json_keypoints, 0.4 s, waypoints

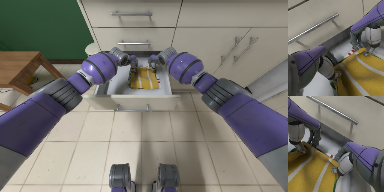R 772 -51 521, 10 17 -98, 98 13 12, 17, tips 14 30 124, 21 62 125, 4 63 125, -12 62 121. L 770 62 521, 10 -17 -98, -98 13 -12, 20, tips 15 -29 125, 21 -64 125, 4 -64 125, -12 -64 121. Base. Head 0 57. Camera 243 0 984, 54 0 -84, 0 -100 0
{"right": {"points": [760.8, -71.5, 638.9, 753.9, -53.0, 519.0, 790.8, -48.2, 523.5], "thumb": [14.4, 30.2, 124.0], "index": [20.9, 62.2, 125.1], "middle": [4.0, 63.1, 125.3], "ring": [-12.1, 61.9, 121.3]}, "left": {"points": [757.7, 82.0, 639.1, 750.0, 64.4, 518.9, 789.5, 59.1, 523.9], "thumb": [15.2, -28.9, 124.5], "index": [21.0, -64.0, 125.4], "middle": [3.9, -64.0, 125.2], "ring": [-12.2, -63.8, 121.4]}, "base": [0.0, 0.0, 0.000], "head": [0.001, 0.999]}

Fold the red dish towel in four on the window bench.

{"right": {"points": [762.8, -71.4, 638.0, 750.2, -54.0, 517.1, 802.0, -47.1, 524.2], "thumb": [14.8, 21.0, 123.9], "index": [20.9, 72.4, 125.0], "middle": [3.9, 72.7, 125.3], "ring": [-12.2, 73.5, 121.3]}, "left": {"points": [759.4, 82.1, 638.2, 746.2, 65.5, 517.0, 799.5, 58.3, 524.3], "thumb": [15.0, -20.2, 124.4], "index": [21.1, -73.6, 125.2], "middle": [4.0, -73.6, 125.1], "ring": [-12.2, -73.7, 121.6]}, "base": [0.1, 0.0, 0.000]}
